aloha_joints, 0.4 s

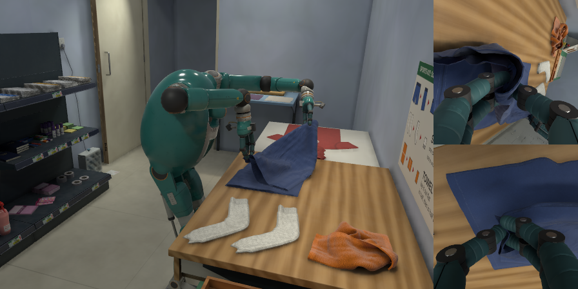R joints 76 96 -56 134 91 -81 -19, 375 -304 971, 17 -2 -99, 20 98 1, 0, tips 0 -8 145, 12 2 147, -12 5 147. L joints 88 53 -59 80 -65 56 -41, 598 30 1036, 16 -75 -64, 12 -63 77, 0, tips 0 10 145, 12 -3 147, -12 -2 146. Torso joints 458. Base. Camera 616 -1621 1476, -26 91 -33, 96 28 3
[1.538, 0.923, -1.024, 1.404, -1.134, 0.978, -0.710, 0.00, 0.000, 0.010, 0.145, 0.012, -0.003, 0.147, -0.012, -0.002, 0.146, 1.328, 1.674, -0.970, 2.344, 1.590, -1.407, -0.330, 0.00, 0.000, -0.008, 0.145, 0.012, 0.002, 0.147, -0.012, 0.005, 0.147, 0.458, 0.000, 0.000, 0.000]

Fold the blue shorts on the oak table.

[1.519, 0.981, -1.044, 1.476, -1.111, 0.947, -0.711, 0.00, 0.000, -0.013, 0.132, 0.012, 0.017, 0.136, -0.012, 0.016, 0.136, 1.328, 1.795, -0.928, 2.308, 1.603, -1.329, -0.529, 0.00, 0.000, 0.017, 0.131, 0.012, -0.020, 0.135, -0.012, -0.015, 0.136, 0.458, 0.000, 0.000, 0.000]
